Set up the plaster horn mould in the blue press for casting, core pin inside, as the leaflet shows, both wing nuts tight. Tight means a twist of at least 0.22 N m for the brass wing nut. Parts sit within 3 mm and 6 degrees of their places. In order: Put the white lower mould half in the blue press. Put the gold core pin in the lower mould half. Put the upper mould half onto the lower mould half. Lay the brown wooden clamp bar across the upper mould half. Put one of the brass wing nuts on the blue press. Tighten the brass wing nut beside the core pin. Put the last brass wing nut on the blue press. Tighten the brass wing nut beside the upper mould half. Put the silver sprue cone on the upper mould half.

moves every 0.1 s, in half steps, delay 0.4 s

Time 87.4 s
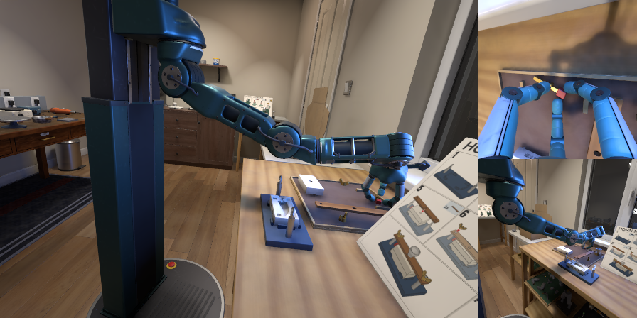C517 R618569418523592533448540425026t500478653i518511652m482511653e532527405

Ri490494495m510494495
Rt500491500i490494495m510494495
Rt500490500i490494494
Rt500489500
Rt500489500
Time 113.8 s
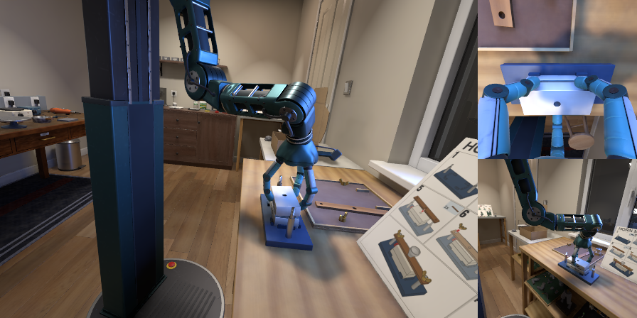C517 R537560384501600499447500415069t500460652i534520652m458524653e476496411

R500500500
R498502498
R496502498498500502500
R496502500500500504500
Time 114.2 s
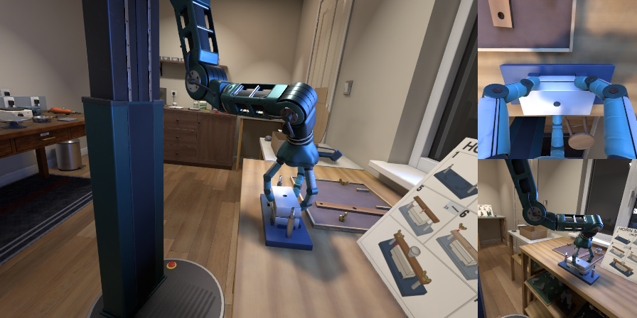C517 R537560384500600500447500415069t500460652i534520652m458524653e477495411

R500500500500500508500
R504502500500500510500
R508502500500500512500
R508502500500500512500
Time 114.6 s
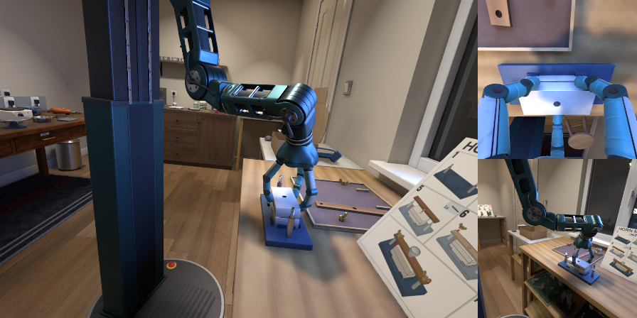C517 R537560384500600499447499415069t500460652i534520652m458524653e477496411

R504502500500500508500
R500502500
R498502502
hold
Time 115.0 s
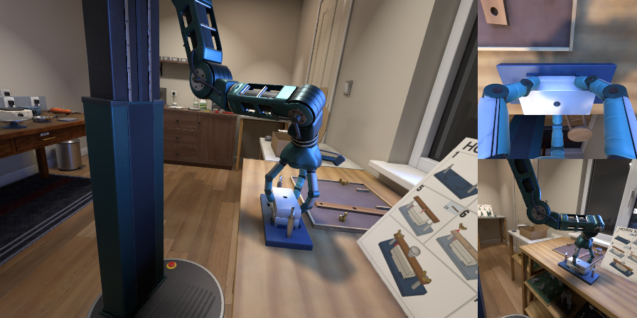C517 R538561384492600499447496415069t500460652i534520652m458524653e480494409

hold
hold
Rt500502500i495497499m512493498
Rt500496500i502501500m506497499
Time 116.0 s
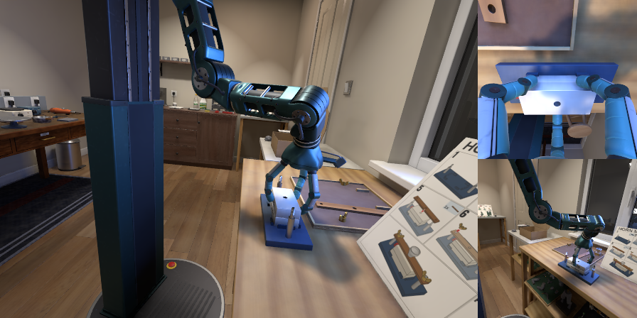C517 R537561384490600500447494415078t500452652i539523653m457525653e482494409

R500482500
hold
hold
hold
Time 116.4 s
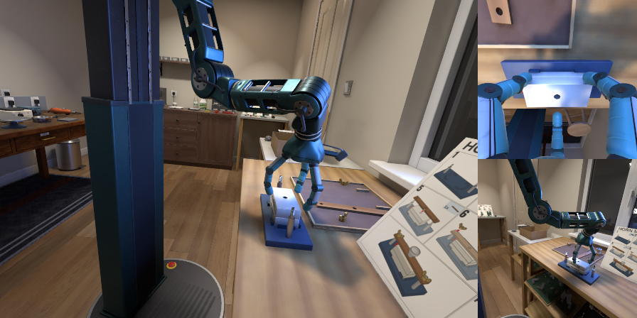C517 R537556384490600499447494415092t500446653i547527653m453527652e481494409

Rt500496501i503502501m496502501
Rt500486502i512507502m488507502
Rt500477501i520512501m479512501
Rt500478499i521512498m479512498
Rt500486498i514508497
Rt500491498i507504498m493504498
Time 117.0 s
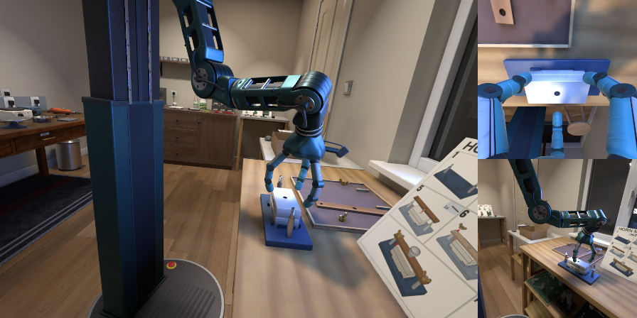C517 R537555384490600500447494415093t500445653i548528653m453527653e481494409

hold
Rt500498500
hold
R502498500500498498500t500508500i496498500m504498500
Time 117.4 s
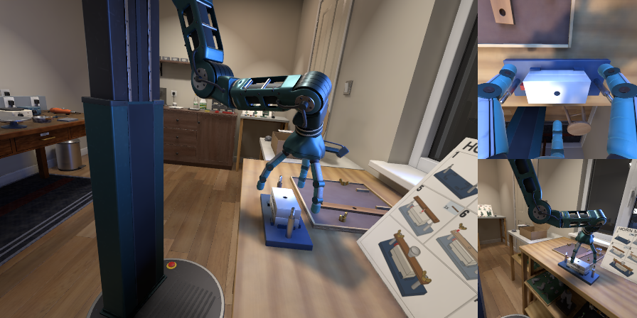C517 R537555384490600500447494415145t500419653i570541653m430540653e481494409

R506496500498492496500t500513500i491495500m509495500
R512494500496482492500t500511500i490494500m511494500
R522492499493468484500t500508500i490494500m510494500
R530492501491456478500t500505500i490494500m510494500
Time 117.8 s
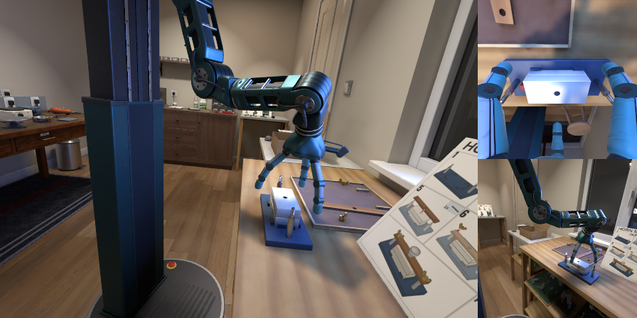C517 R537555384490600499447494415148t500415653i573542652m427542652e481494409

R536492501487444474500t500505500i490494500m511494500
R540492499481436475500t500505500i490494500m511494500
R542494498477434475500t500507500i490494500m511494500
R544496502475434477500t500508500i490494500m511494500
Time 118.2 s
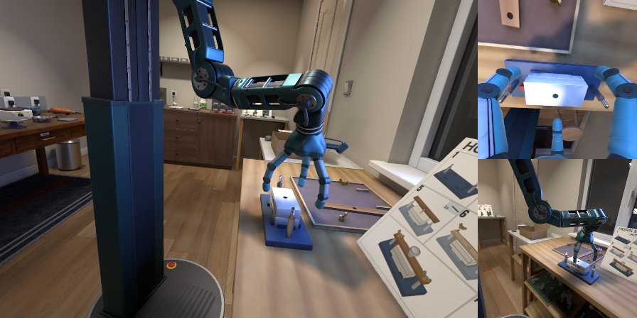C517 R540554384497600496458495409126t500429653i562536653m438536652e481494409

R542496502473434479500t500508500i490494500m511494500
R542496502471434483500t500508500i490494496m510494495
R542498504467434485500t500509499i490494491m510494489
R542500504466436487500t500509500i490494487m508495489
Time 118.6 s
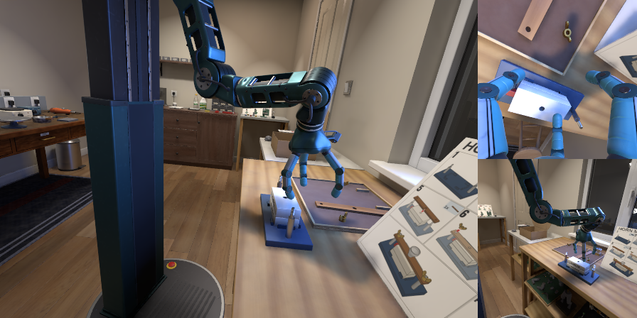C517 R549552383519597487499487401101t500436653i549528653m451528652e483494410

R540500507464436491500t500510497i496497493
R538498507462436493500t500512492i497498494m503498495
R538498507460436495500t500512489
R538498507458438500500t500507493
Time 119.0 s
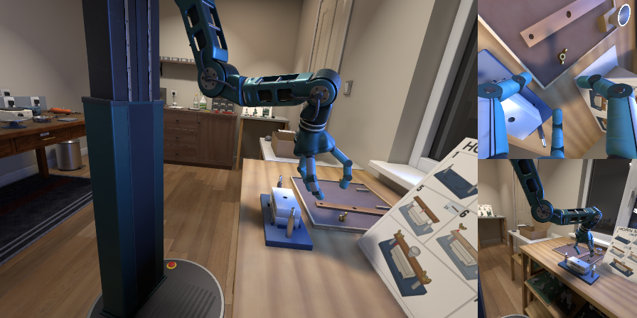C517 R558551384539590481541465416073t500447653i536521648m466520647e485493412

R536498509458440504500t500504494
R534500511456440506500t500502497i499500500
R530500511456440508500t500501501i496498498m504498498
R530498511456440510500t500499501i499500500m499500500
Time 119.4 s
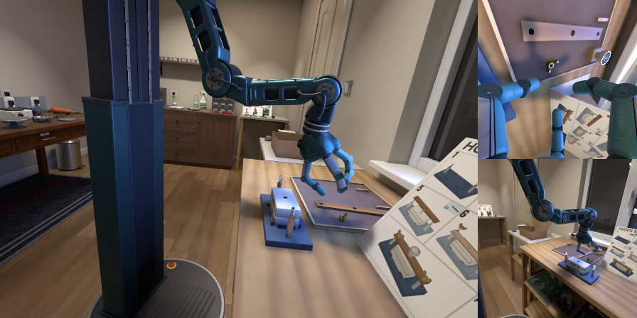C517 R567551385553582479569444455053t500462645i529517639m471517638e488493414

R528498511458440514500t500500499
R526498513459440516500t500501497i502501501
R524500513459442518500
R522500513461442519500
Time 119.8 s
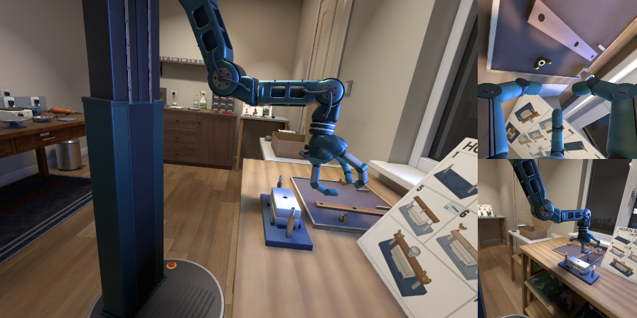C517 R574551387560578480580440507049t500466640i528516638m472516637e491492418

R522498513463440523500
R520498513465440525500
R517500515467438525500
R515500513471438527500
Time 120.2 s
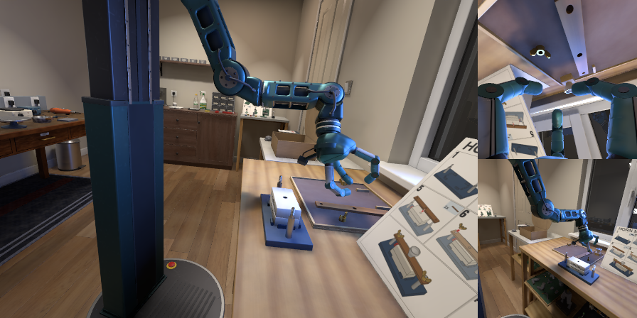C517 R580551389559579483571459557050t500467639i528516638m471517638e494491421

R515500513473438527500
R513500514475438529500
R509502514479436531500
R509500514481434531500
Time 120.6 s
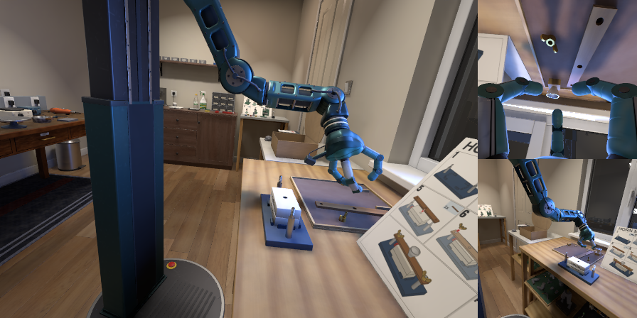C517 R584551392553584486547485587050t500467638i529517638m471517638e497489423

R509500514485434531500
R507500514489434532500
R504502512493434532500
R504502512495434530500
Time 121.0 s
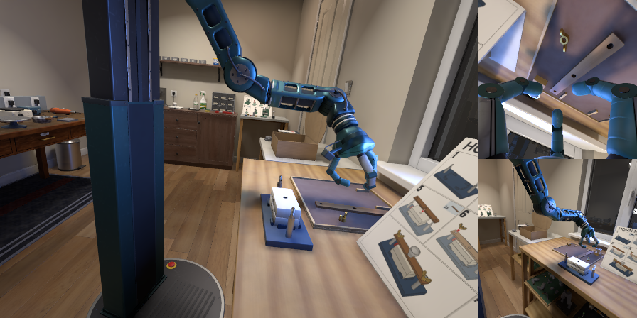C517 R586551395538592492498510600050t500467638i529517638m471517638e499488424

R502506510499442528500
R502504508501452524500
R500504506501466516500
R500502504500480510500
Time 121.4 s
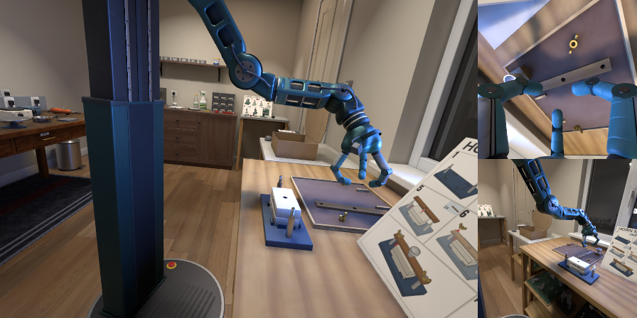C517 R587551398518598497450512586050t500467638i529517638m471517638e503486422

R500500502500490504500
hold
hold
hold
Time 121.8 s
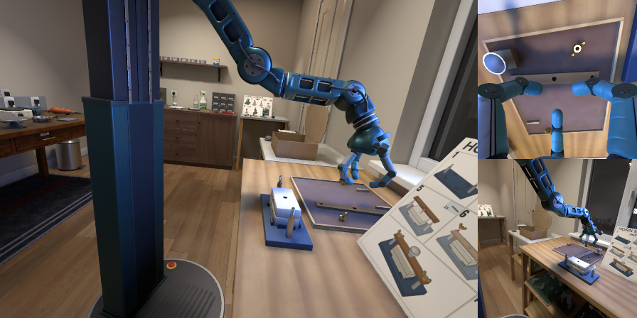C517 R587553400502600500422501563050t500467638i529517638m471517638e508482420

R500504500
R500514500e500512500
R500530500e500530500
R500544500e500542500
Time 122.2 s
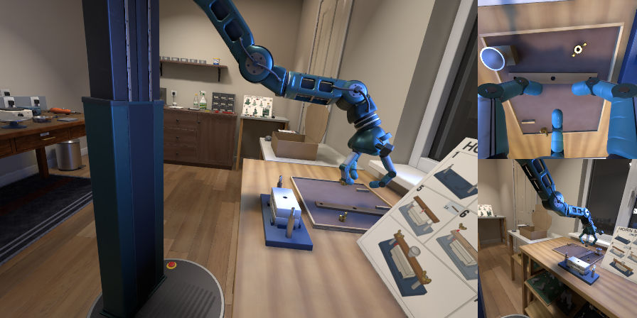C517 R587553401500600500420500559050t500467638i529517638m471517638e509481420

R500548500e502544500
R500544500e500542500
R500532500e498542500
R500516500e498526500
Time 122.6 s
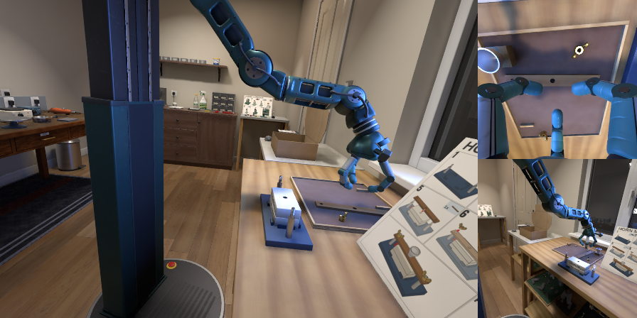C517 R587557401500600500420500560050t500467638i529517638m471517638e509484420

hold
hold
hold
R500500500
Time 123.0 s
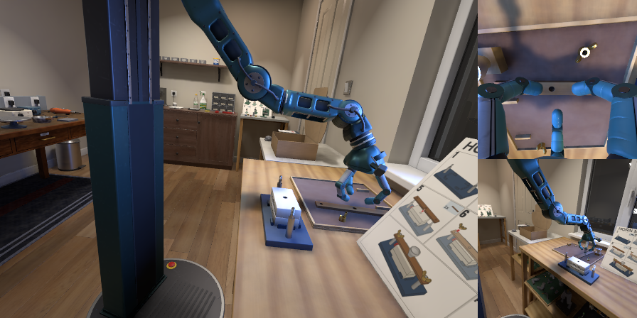C517 R587565400500600500420500560050t500467638i529517638m471517638e509493420

R500502500
R504512500
R510526500
R514538499500502500500
R514544499
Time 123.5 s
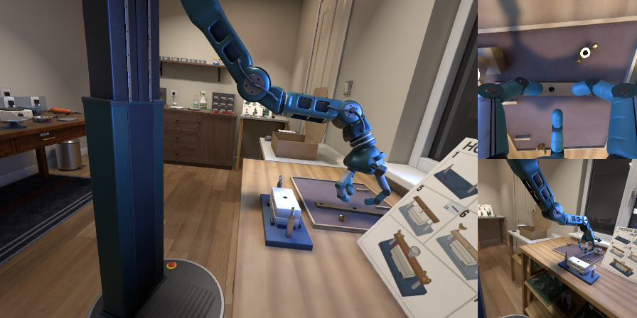C517 R587565400500600500420500560050t500467638i529517638m471517638e509494420

R508534500
R504520500
hold
hold
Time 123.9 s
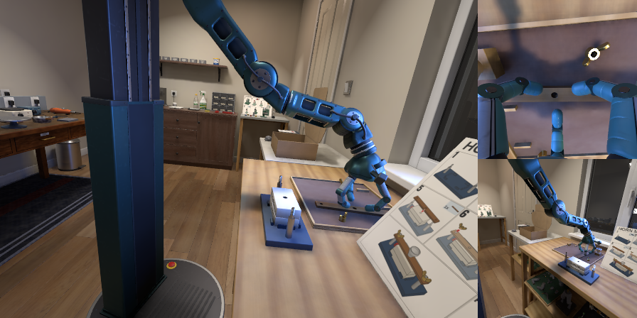C517 R589570400500600500420500560050t500467638i529517638m471517638e513490420

hold
Rt500502499i498499499m503499499
Rt500508499i493496499m507496499
Rt500511499i490494499m510494499
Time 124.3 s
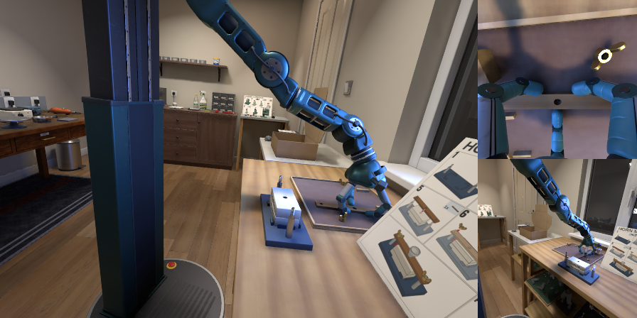C517 R590575400500600500420500560050t500467638i529517638m471517638e520484419

Ri490494499m510494499
R498502500t500502499i499500499m502499499
Rt500503497i498499497m505497496
Rt500506496i495497495m508495495
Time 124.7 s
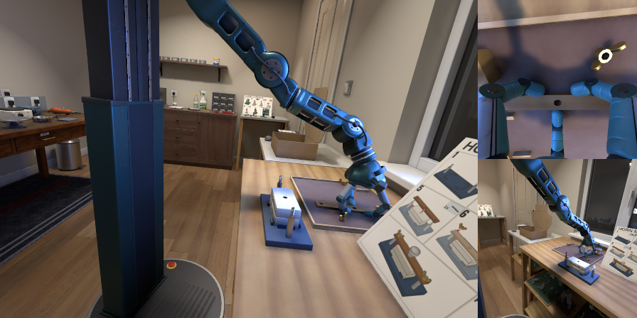C517 R590575400500600500420500560041t500472637i526515637m474515637e520484419

Ri494497496m510494495
Rm509495496
Ri496498498
Ri496498498
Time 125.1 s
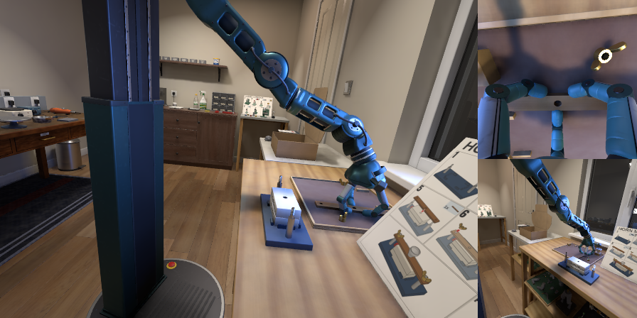C517 R590575400500600500420500560038t500475637i523513636m474515637e519484419

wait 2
R500492500i495499498
R500482500i495499498
R500462498500500494500i495499498
R498446494502500490500i495500498
R490432488501504482500i495500498
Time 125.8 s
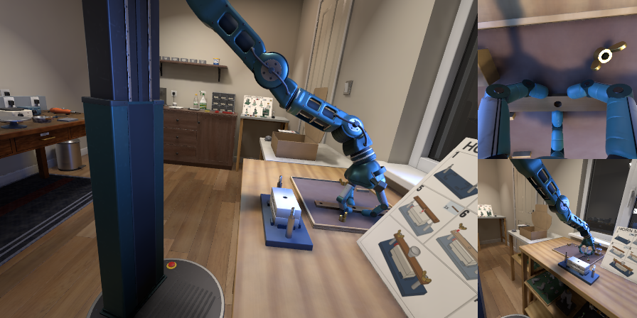C517 R590575400500600500420500560037t500476636i522513635m474515636e519484419

R487420482501508476500i495500498
R477420475503514472500i495500498
R465422463505524468500i495500498
R451436460505534470500i495500498
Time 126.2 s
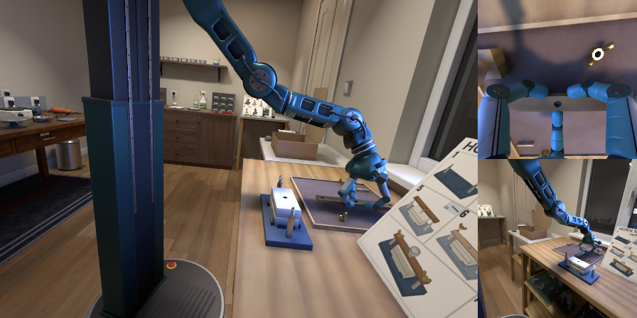C517 R590570400502600500420502560036t500476637i522513636m474515636e511492420

R438454458507542478500i495501498
R429470463510550488500i495501498
R423484467510554496500t500504497i495501499
R419494473510554502500i495501499
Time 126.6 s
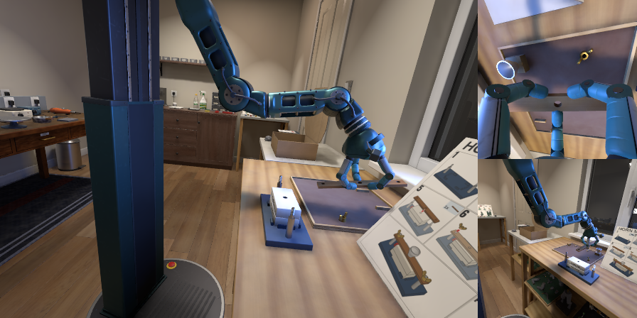C517 R586552395523597501429517568036t500476637i522513636m474515636e495503420

R419500479510554508500i496501498
R419504485510556512500i496501498
R422506491513554514500i496501498
R424510493513554516500i496502499
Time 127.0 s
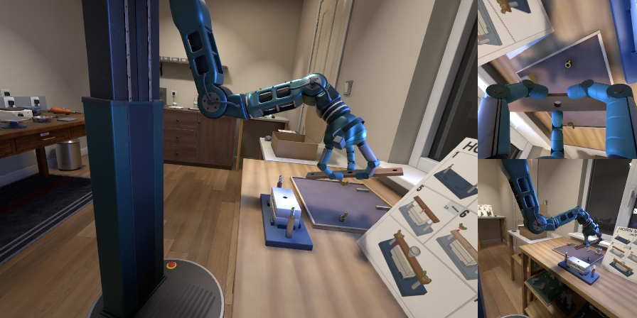C517 R572544387534594496458519589036t500476637i522513636m474515636e482508421

R428514495513554518500i496502499
R430516499513552518500i496502499
R434520500513552520500i496502499
R442522500513550520500i496502499
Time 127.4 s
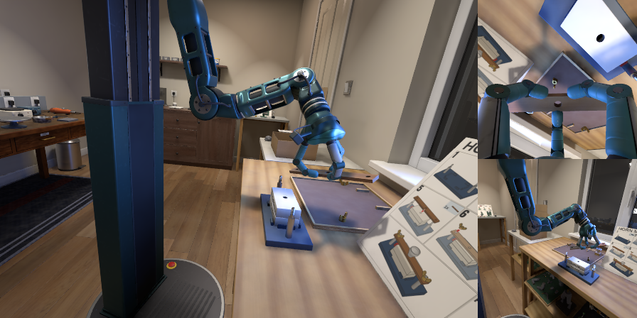C517 R557544384528596493489511599036t500476636i522513636m474515636e477509422

R454524500511542520500i496502499
R464522501509532516500i496502499
R476518501506522512500i496502499
R486512501504514508500i495502499
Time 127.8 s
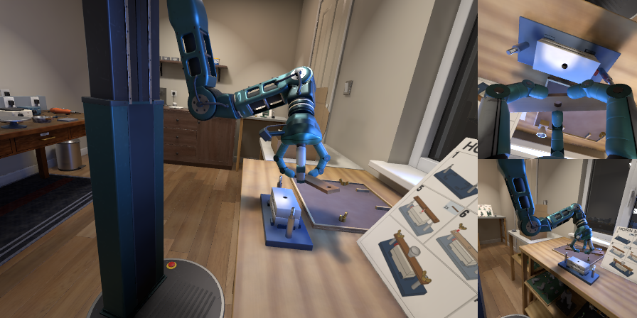C517 R539548384512599495530501596036t500476636i522513636m474515636e477509422

Ri495502498m509495495
R500502500i496502498
Ri496502498
Ri496502499
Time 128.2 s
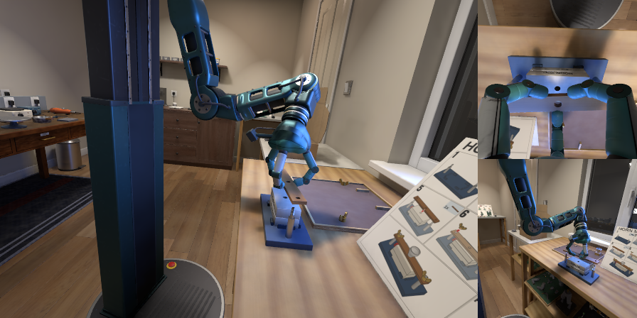C517 R531552384501600499552500586036t500476636i522513636m474515636e479509420

R502500500502500502500i495502499
R504502498502502502500i495502499
R504504498502502502500i495502499
R504508500502502502500i495502498
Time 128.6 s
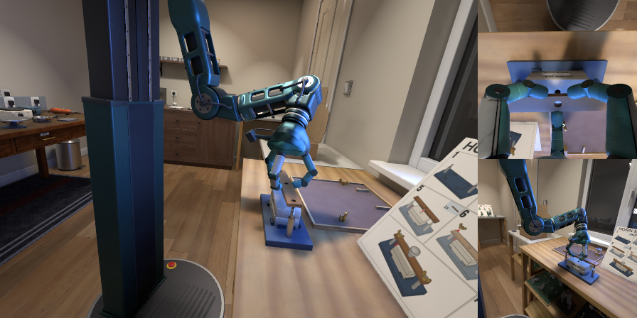C517 R531553384499600500554500584036t500476636i522513635m474515636e479509420

R502510500i495502498
R500512500i495502498
R498508500i495502499
R500504500i496502499
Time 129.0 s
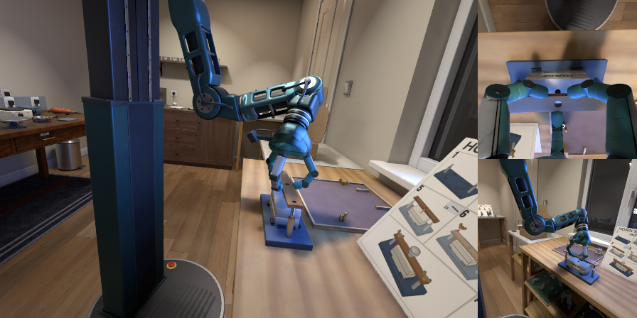C517 R531554384498600501555500584036t500476636i522513636m474515636e481508419

Ri496502499
R500500500i496502499
Rt500503498i496502498
R500498500498500502500i496502498
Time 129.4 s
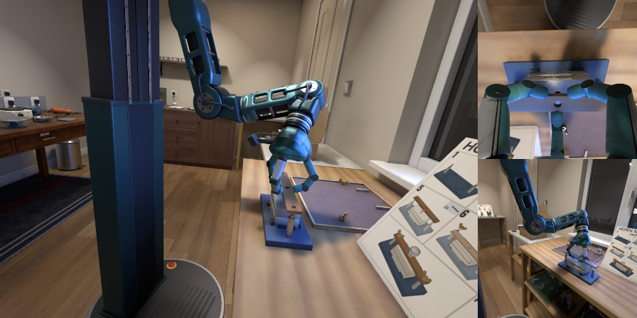C517 R531556384497600502555500583036t500476636i522513635m474515636e481508419

R502492500496498506500i496502498
R504490502496498508500i496502499
R504498502498498504500i496502499
R502504502i496502499
Ri496502499
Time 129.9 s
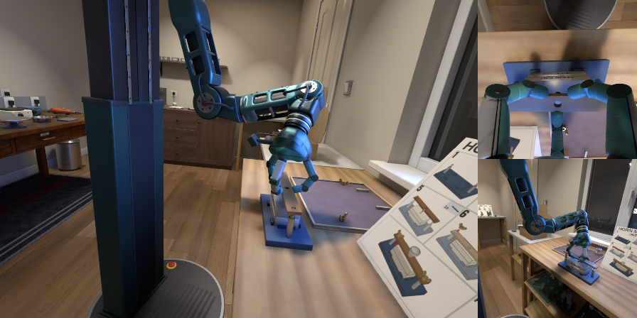C517 R531556384497600502555500583036t500476636i522513635m474515636e481508419

R498502502i496502499
Ri496502499
R498502500i496502499
R498502498i496502499
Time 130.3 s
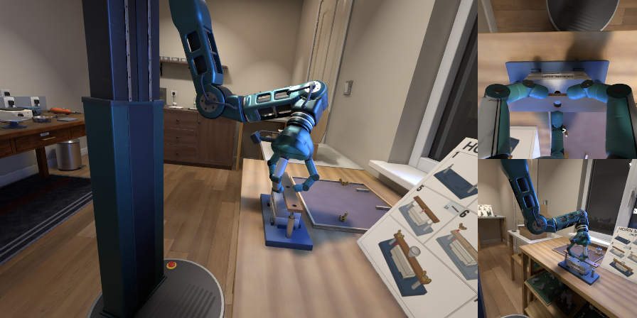C517 R532555384494600500554503584036t500476636i521512635m474515636e483508419

R498502496i496502499
R500502496i496502499
R502502498i496502499
R504500500i496502499
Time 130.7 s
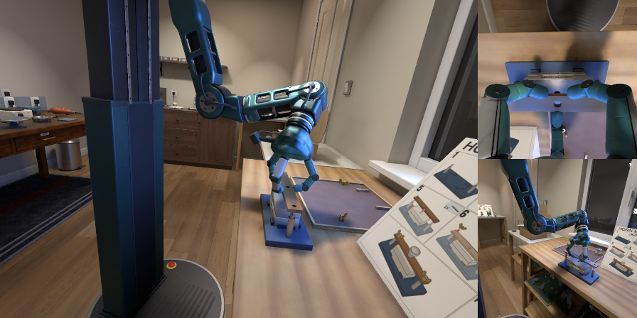C517 R531555384494600500554503584036t500476636i521512635m474515636e482508419

Ri496502499
R502500502i496502499
Ri496502499
Ri496502499
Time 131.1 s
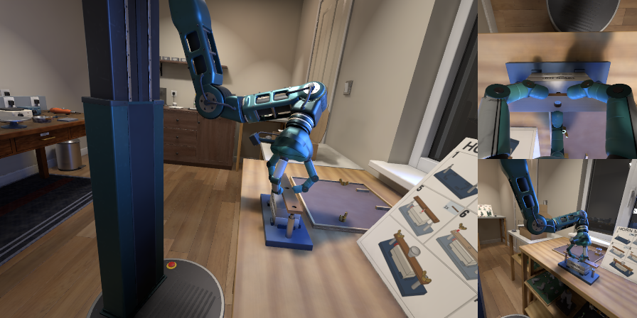C517 R531556384494600500554503584036t500476636i522513635m474515636e482508419

Ri496502499
Ri496502499
Ri496502499
R502502500i496502499
R502506502i496502499
R502512502500500502500i496502499
R500518500i496502499
R500520500500500502500i496502499
R500518500i496502499
